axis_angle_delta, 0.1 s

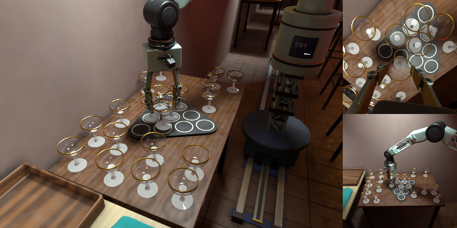R 910 -504 148, 0 0 -100, -65 76 0, 85. Base. Camera 1615 -165 647, -75 -33 -57, -40 92 0

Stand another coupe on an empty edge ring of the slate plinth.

position: 0.0 -0.2 -0.4; rotation: -0.70 -0.30 -0.65 0.5; gripper: 7.6
base: 0.0 0.0 0.0
